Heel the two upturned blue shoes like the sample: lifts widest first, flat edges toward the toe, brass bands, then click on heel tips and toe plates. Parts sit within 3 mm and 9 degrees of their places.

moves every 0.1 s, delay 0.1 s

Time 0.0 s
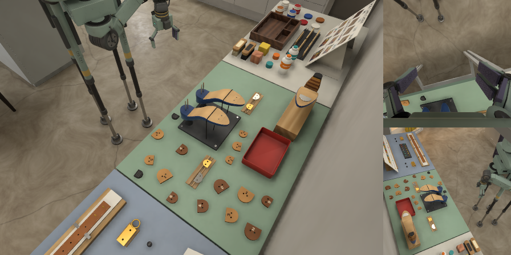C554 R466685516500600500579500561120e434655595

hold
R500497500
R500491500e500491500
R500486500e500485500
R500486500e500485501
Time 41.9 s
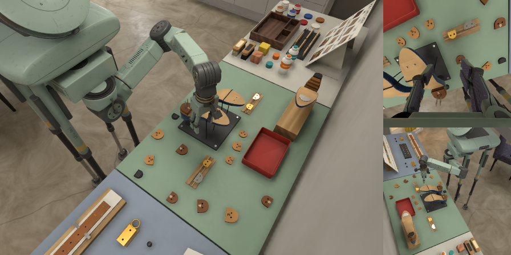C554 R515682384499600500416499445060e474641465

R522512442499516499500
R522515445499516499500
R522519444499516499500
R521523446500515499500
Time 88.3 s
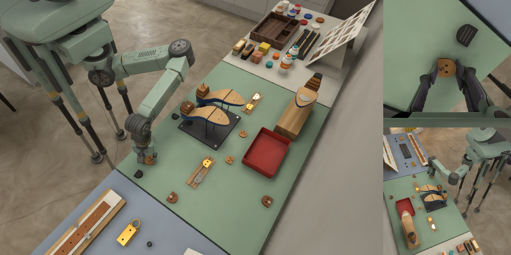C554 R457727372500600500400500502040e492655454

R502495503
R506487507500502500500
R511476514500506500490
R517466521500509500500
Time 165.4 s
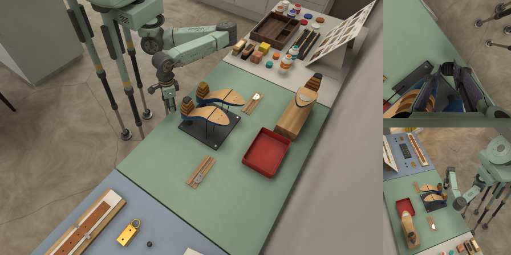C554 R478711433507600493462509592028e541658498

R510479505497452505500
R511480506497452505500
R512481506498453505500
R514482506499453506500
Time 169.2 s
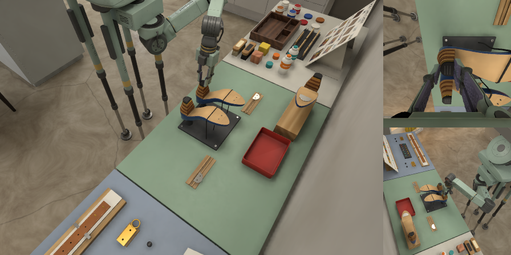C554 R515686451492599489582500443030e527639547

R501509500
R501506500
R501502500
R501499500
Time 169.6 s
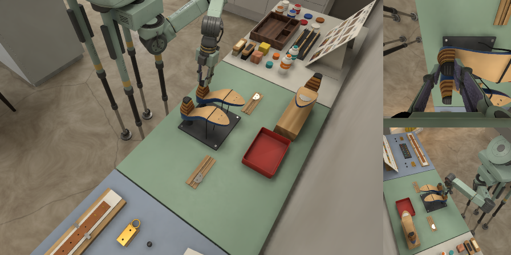C554 R515686451492599489582500443030e527639547

R501497500
R501497500500500501500
hold
hold
R501497500500500501510
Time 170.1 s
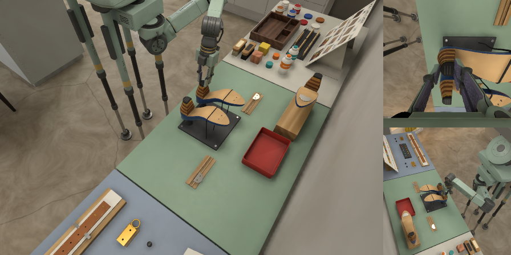C554 R515686451492599489582500443030e527639547

R501497500500500501509
hold
R500500500
R502498501500503500500
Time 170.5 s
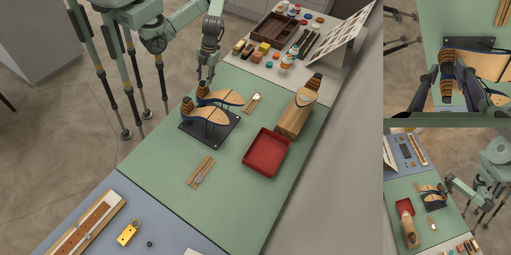C554 R515685451492599489582501443039e527639547

R506495501500507499500
R513493502499516498500
R523491504499527497500
R532493506498536496500e512524496
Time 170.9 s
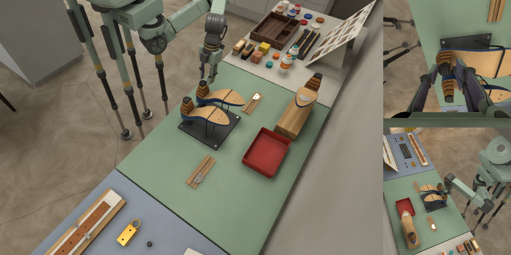C554 R519683452492599490571499430039e527640546

R537497506498542495500
R540503507498546494500e507517498
R541508507499546494500e501505501
R540512507499546495500e500503502
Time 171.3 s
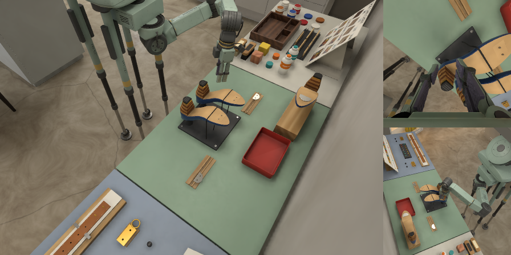C554 R538683455494599492509493401039e532650546

R539516507499547495500e499500502
R539520507499547495500e502507501
R536521506499546495500e502506500
R536524506499547496500e503510500
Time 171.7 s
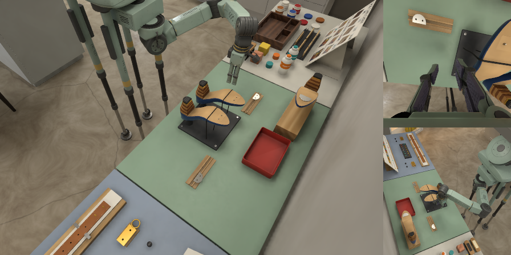C554 R552689458495600495451493413039e532651546

R536524507499548496500e503508498
R534525506500547496500e502506499
R534526506500547496500e504511497
R534527506500547497500
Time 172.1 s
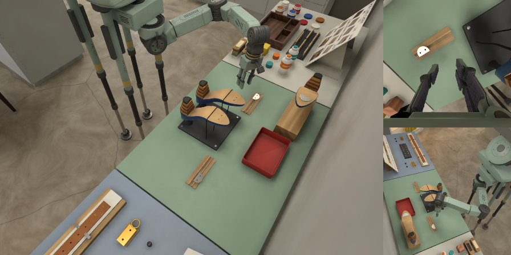C554 R567700461497600497406496465039e534655545

R534527506500547497500
R531526505500545497500
R527523504500540498500
R523519504501532498500
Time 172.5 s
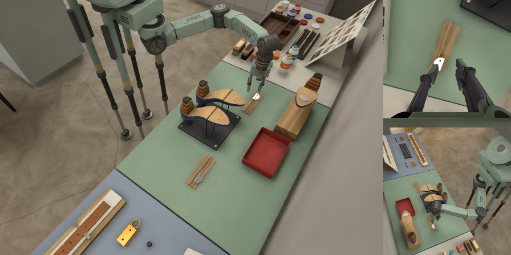C554 R580711464498600499405499530039e536663542

R516514503501523498500
R509507501500513498500
R503502500500505499500
hold
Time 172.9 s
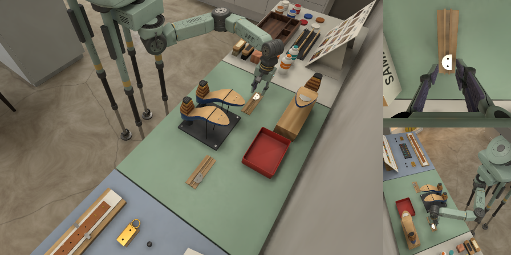C554 R586716465500600500418500557039e538666540

R500500500500500500500
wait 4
R500505500
R500511499
R500517499
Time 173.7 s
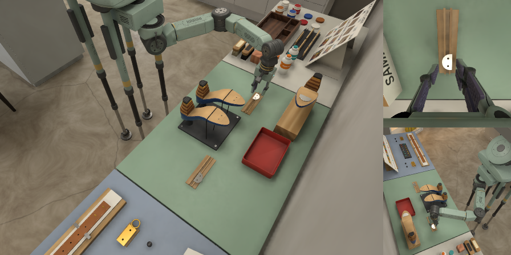C554 R586717465500600500418500557039e538667541

R500519499
R500515500
R500509500
R500504500
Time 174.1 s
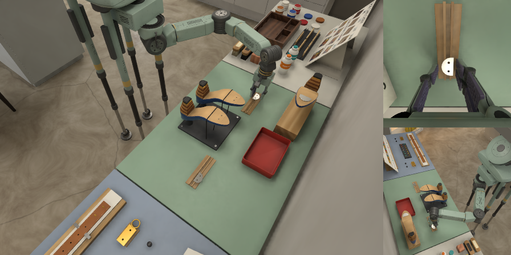C554 R586724465500600500418500557039e538670541

hold
hold
R500500500500500500480
hold
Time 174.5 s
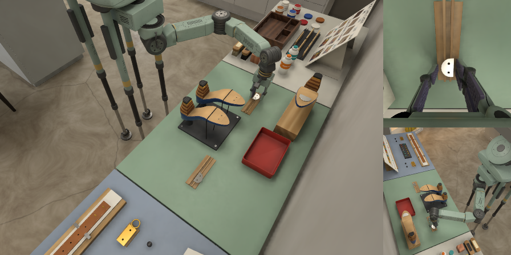C554 R586725465500600500418500557039e538671541

hold
hold
hold
hold
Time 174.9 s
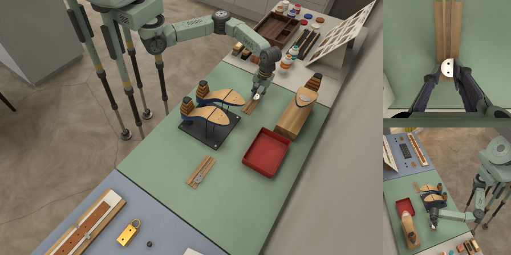C554 R586725465500600500418500557027e538671541

hold
hold
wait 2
R498493499
R497485497
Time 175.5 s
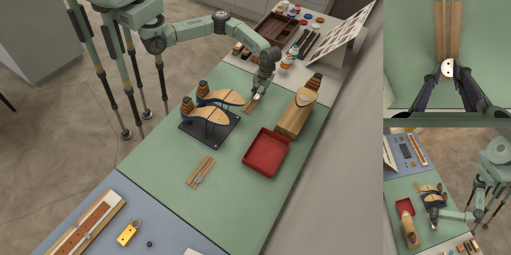C554 R586725465500600500418500557027e538671541

R493470493
R489459489
R484450484
R479447480e497462486
